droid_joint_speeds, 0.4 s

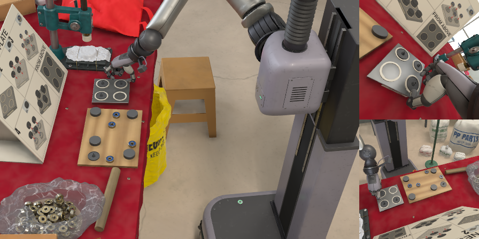R joints 136 50 11 112 51 35 -78, 504 -288 25, 0 4 -100, 93 -37 -1, 25, tips 13 13 91, 13 66 91, 5 36 62, -8 34 55. Torso joints 666. Base. Camera 586 1229 1322, -13 -71 -70, -99 14 4

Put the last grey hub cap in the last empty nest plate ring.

[-0.03, -0.36, 0.28, -0.01, 0.33, -0.01, -0.14, 0.69, 0.000, 0.000, 0.000, 0.000, 0.000, 0.000, 0.000, 0.000, 0.000, 0.000, 0.000, 0.000, -0.001, 0.000, 0.000, 0.000]
